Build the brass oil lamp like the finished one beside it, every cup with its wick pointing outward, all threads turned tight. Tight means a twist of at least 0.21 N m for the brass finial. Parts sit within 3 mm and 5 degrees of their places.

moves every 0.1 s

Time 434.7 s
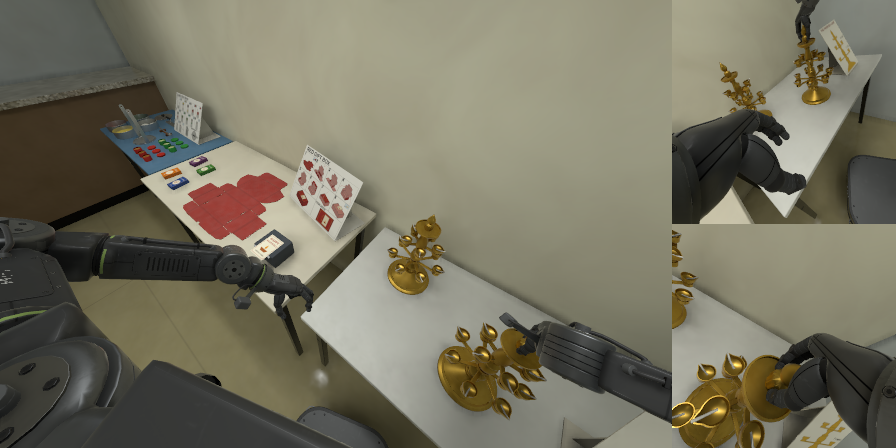C546 R609633287500600500584500554026t513519605i520557606m505558605r492535547l482535543e631558219 L478638309512594468407500464050t513492605i520430605m505429605r492466555l482467550e391559293

Rt500496500i500505500m500505500
Rt499496500i500506500r500499503l500499501
Ri500504500l500498504
Rt500499500r500499506
R500500499500498500500
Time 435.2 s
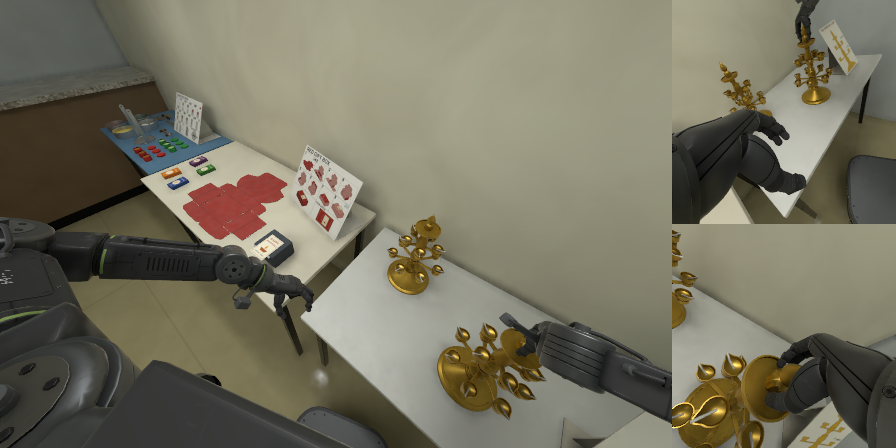C546 R609633287500600500584500554035t513515605i520563606m505562605r492533552l482533546e631558219 L478638309512594468407500464050t513492605i520430605m505429605r492466555l482467550e391559293

R500500499500482500500t500501500l501499502
R499500499500460500500r500500502l501499502
R499500499500441500500
R499499497500432500500r500500502l500500501
R499499497500432500500l500500501
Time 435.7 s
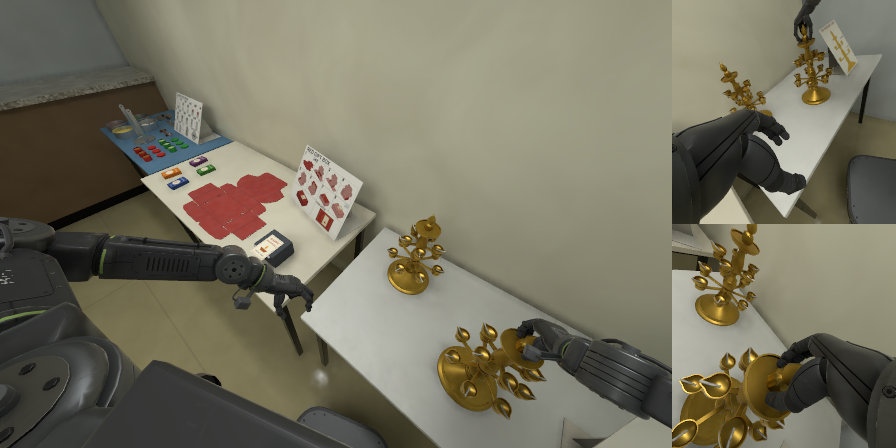C546 R608634287500600498537502593034t513516605i520563606m505562605r492533555l482532549e630556207 L478638309512594468407500464050t513492605i520430605m505429605r492466555l482467550e391559293

R500498498501437501500
R500497501502443501500
R501497502503447501500l500501501
R501497502502448501500
R501497501502446501500
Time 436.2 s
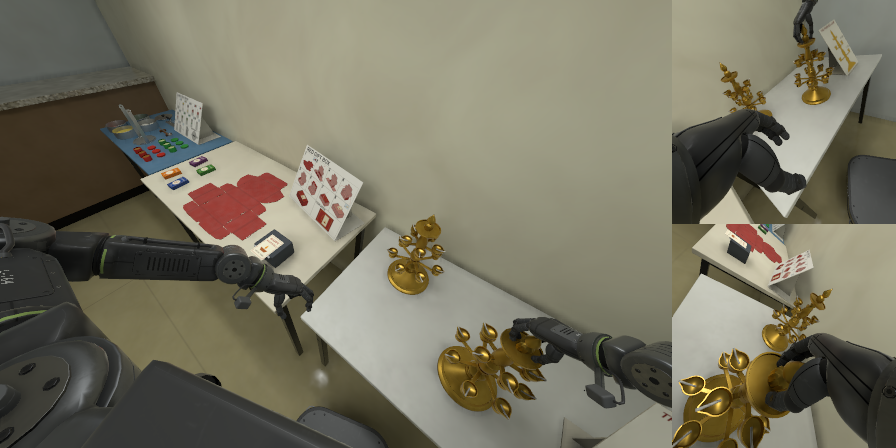C546 R609634286502600497460503592034t513516605i520563606m505562605r492533555l482533550e630555201 L478638309512594468407500464050t513492605i520430605m505429605r492466555l482467550e391559293

R499497501502442502500
R498497501502436503500e505499539
R497497501501432503500
R497497501501429502500
R497497500500427502500
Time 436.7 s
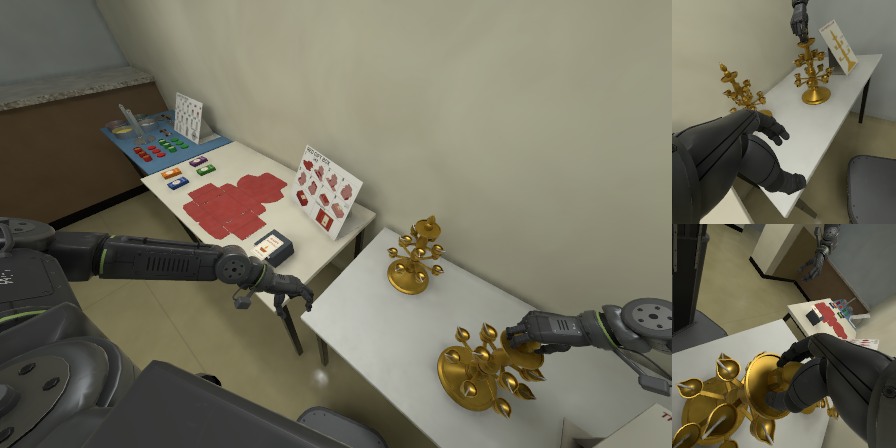C546 R608634286502600500403501526034t513516605i520563606m505562605r492533555l482533550e631555215 L478638309512594468407500464050t513492605i520430605m505429605r492466555l482467550e391559293

R498498499499426501500e494501561
R499498499499430501500e491497560
R499498499499449500500
R500498499499471500500
hold
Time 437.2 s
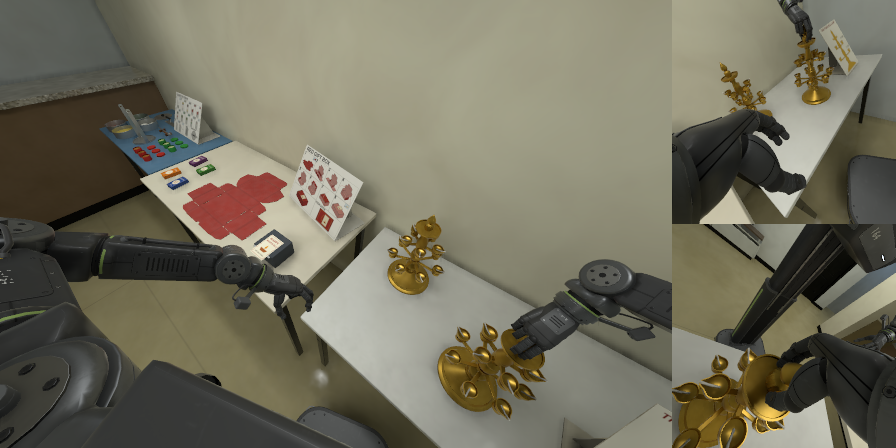C546 R608633286500600501411500454034t513516605i520563606m505562605r492533555l482533550e629555234 L478638309512594468407500464050t513492605i520430605m505429605r492466555l482467550e391559293

hold
hold
hold
Rt500506500i500494500m500496501
hold
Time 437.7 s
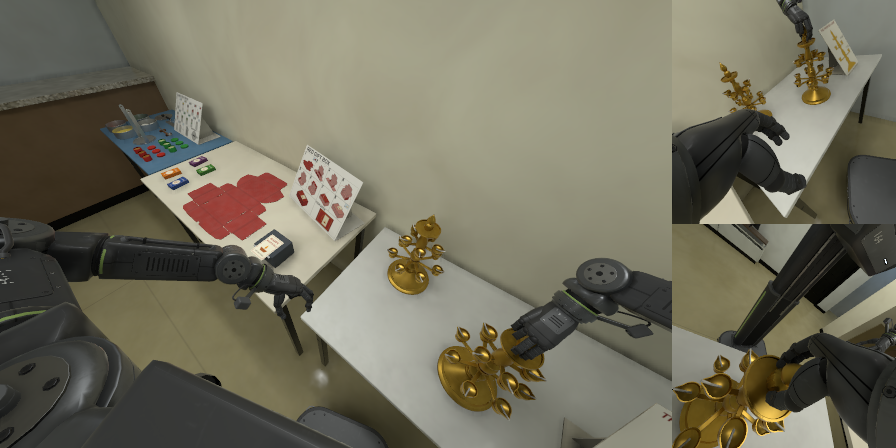C546 R608633286500600500412500452029t513519605i520560606m505561605r492533555l482533550e629555235 L478638309512594468407500464050t513492605i520430605m505429605r492466555l482467550e391559293

Rt500506500i500494500m500495500
Rt500501500i500494500m500494500
Ri500496500m500494500
Rt500504499i500498499m500499499
Rt501511497i499496498m500497498r500501499l500500499
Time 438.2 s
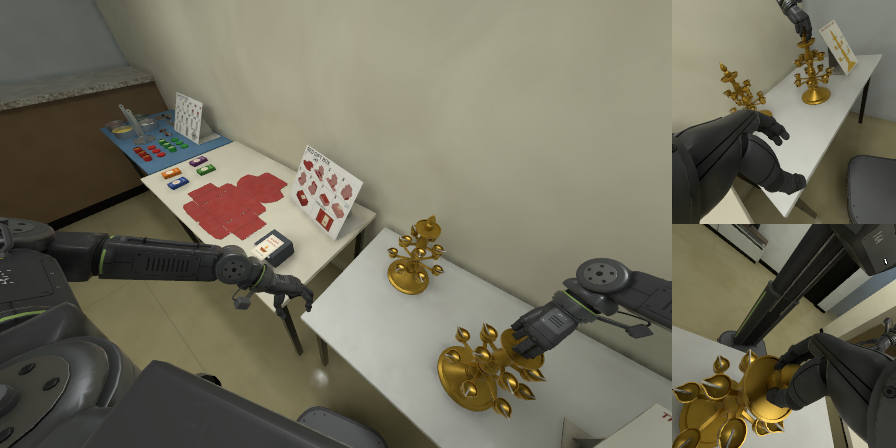C546 R608633286500600500412500453023t513520605i520556606m505556606r492533555l482533550e629555235 L478638309512594468407500464050t513492605i520430605m505429605r492466555l482467550e391559293

Rt501517495i499494498m500495497r500500497l501500498
R499499499500512500500t501517495i499492498m500493497
R499499499500534500500l501500498
R499499499500554500500r500500498l500500498e508497460
R499499499501566500500r500500498l500500498
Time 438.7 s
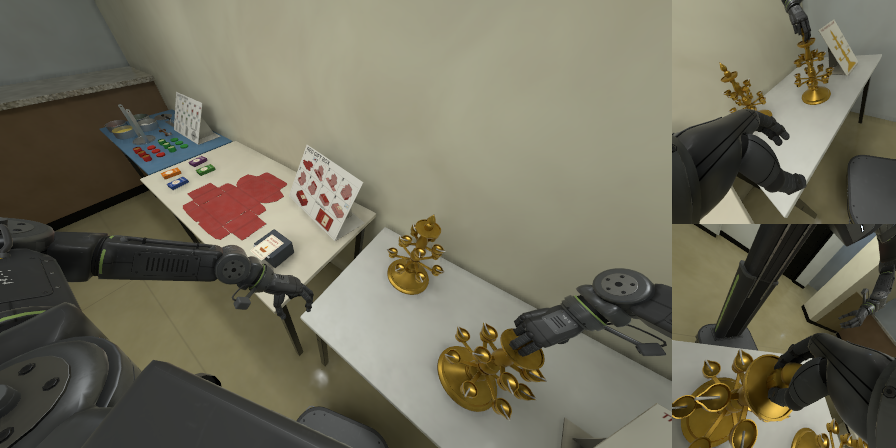C546 R608633286501600500401501488021t512522604i521555605m506557605r492533552l482533547e630555229 L478637309512594468407500464050t513492605i520430605m505429605r492466555l482467550e391559293

R499499499501571500500i498493498r500500498l500500498
R499499500501573500500
R500500500501572501500t503516496r500500498l500501498
R500500500501568501500
R501500500502563501500
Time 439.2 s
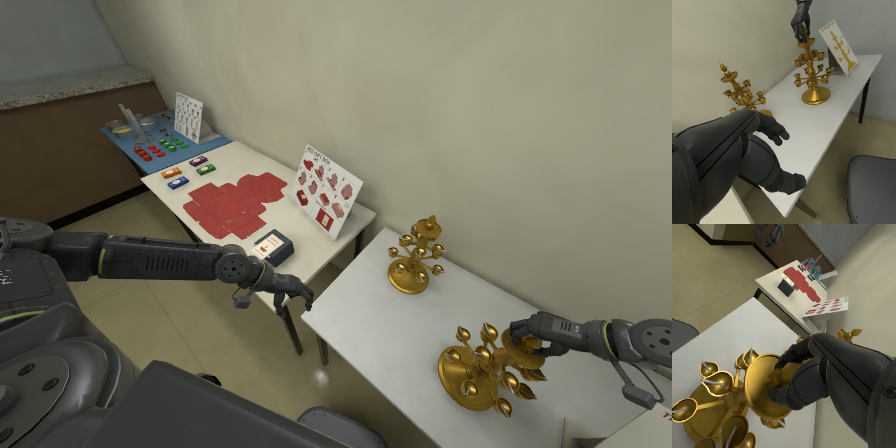C546 R609633287502600498435503576021t513523604i520556605m506557605r492533549l482534544e631554208 L478637309512594468407500464050t513492605i520430605m505429605r492466555l482467550e391559293

R500499500502557501500t502515496i498492498r500501498l500501499
R500499500502554500500
R500499499502552500500
R500499500502553500500
R501499500502558499500t501514496r499501499l500500499
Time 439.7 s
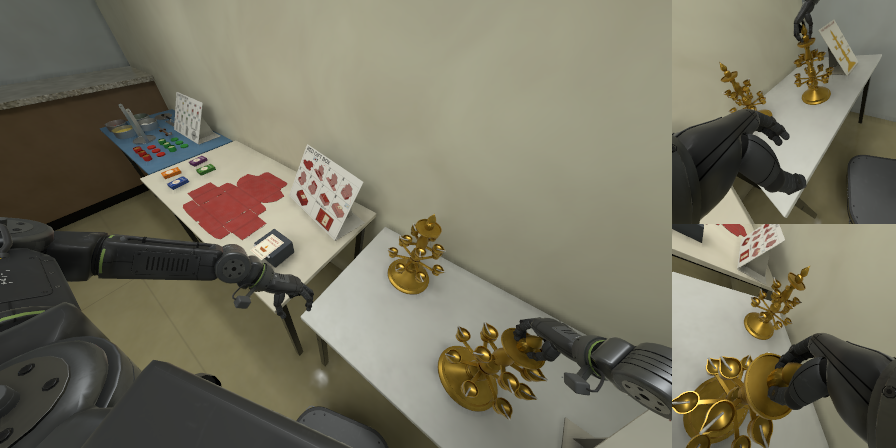C546 R608633286500600497504503600021t513523604i520556605m506557605r492534548l482535543e630555200 L478637309512594468407500464050t513492605i520430605m505429605r492466555l482467550e391559293

R501499500502564499500
R502499500503570498500e505503544
R501499500503572498500
R501499500502558498500e502503553
R501499499501536498500
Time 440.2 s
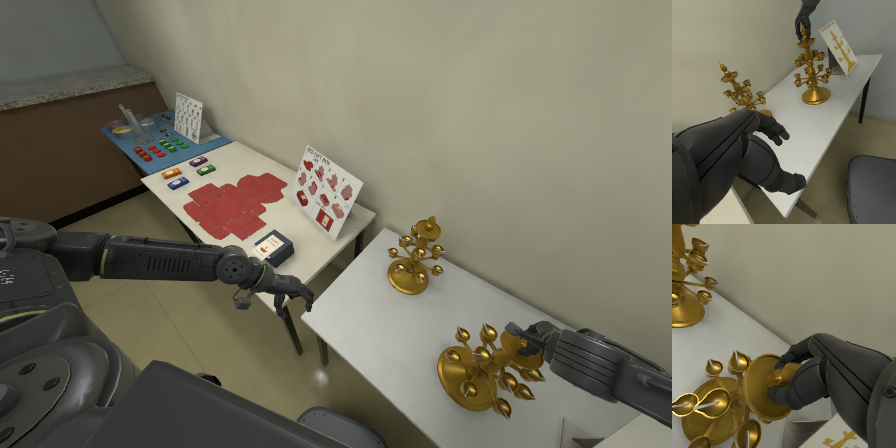C546 R608634287499600500580501561021t513522604i520556605m506557605r491535547l482535543e631557215 L478638309512594468407500464050t513492605i520430605m505429605r492466555l482467550e392559293

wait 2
Rt501514496i499493498m499494498r500501500
Rt501515496i499492498m499493498
R501499499t500510498i499495499m500495499
Rt500502500i500499500m501499500r500499500
Rt500499500i500501500m501501500
Rt500499500i500502500m500502500
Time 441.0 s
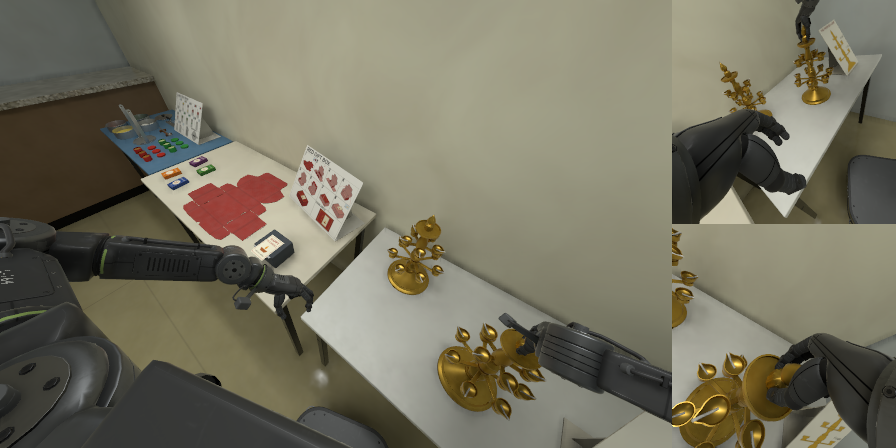C546 R609634287500600500585500553024t514520605i520557606m506557605r491535547l482535543e631558219 L478638309512594468407500464050t513492605i520430605m505429605r492466555l482467550e391559293

Rt500499500i500502500m500502500
Rt500498500i500503500m500503500
Rt500496500i500505500m500504500r500500501l500500501
Rt499496500r500499503l500499503
Rt499498500r500499506l501498504
Rl501499504
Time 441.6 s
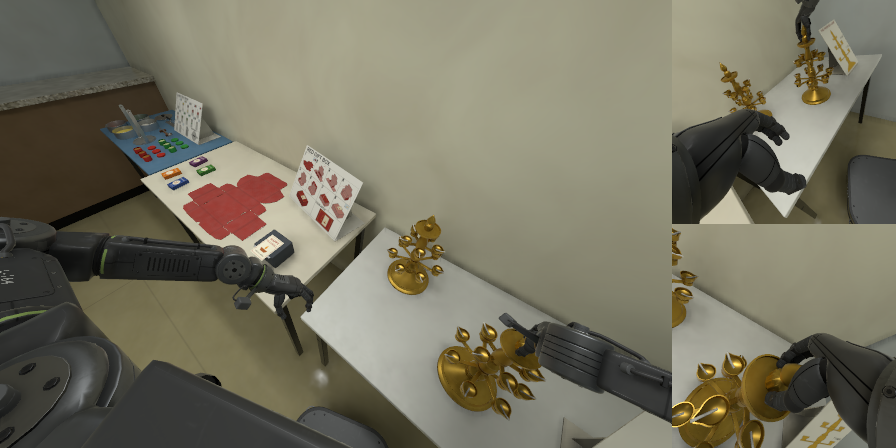C546 R609634287500600500585500553034t513516605i520562606m506562605r492534550l482534545e631558219 L478638309512594468407500464050t513492605i520430605m505429605r492466555l482467550e391559293

R500499499500493500500
R500499499500473500500r500500502l500500502
R499500499500451500500r500500502
R499500498500436500500l500500501
R499500497500431500500l500500501
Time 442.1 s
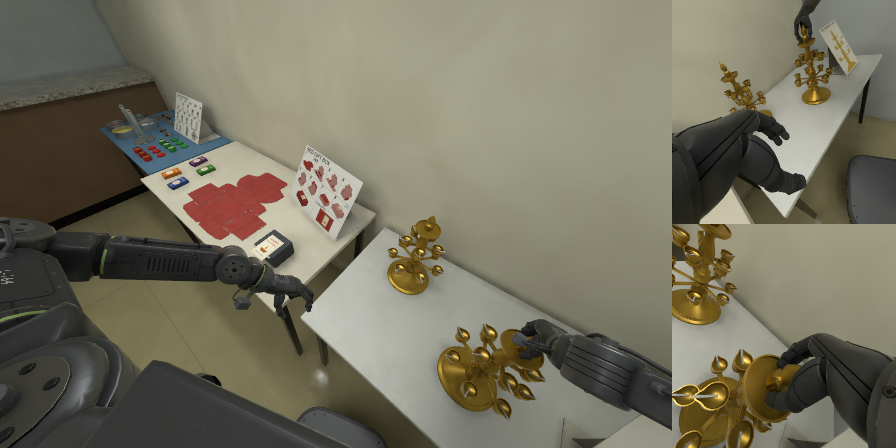C546 R608634287500600498556501583034t513516605i520563606m506562605r492533554l482533549e631556209 L478638309512594468407500464050t513492605i520430605m505429605r492466555l482467550e391559293

R500499498501434501500r500500501l500500501
R500498499502440501500
R500497501503445501500
R500497502503448501500
R501497501502447501500
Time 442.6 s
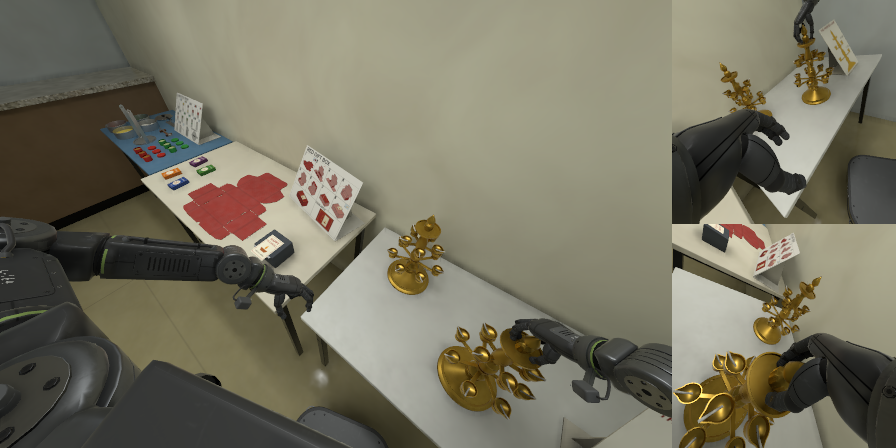C546 R608634286501600498475503597034t513516605i520563606m506562605r492533555l482533549e630555201 L478638309512594468407500464050t513492605i520430605m505429605r492466555l482467550e391559294

R500497501502445502500
R499497501501440502500
R497497501501435503500
R496497501501430503500e503501552
R497498500501427502500
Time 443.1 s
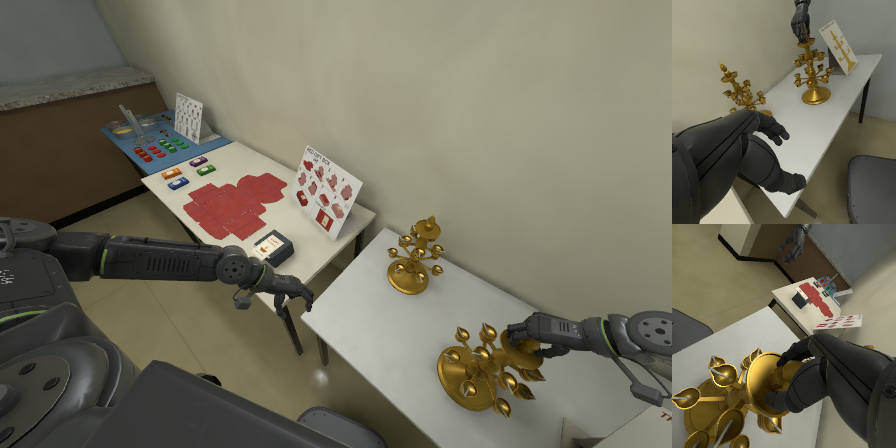C546 R609634286502600499412502547034t513516605i520563606m506562605r492533555l482533549e631556213 L478638309512594468407500464050t513492605i520430605m505429605r492466555l482467550e391559294

R498497500500426502500
R498497499500426501500e493499561
R498498499499437501500 Le502499502
R499498499499458500500
hold
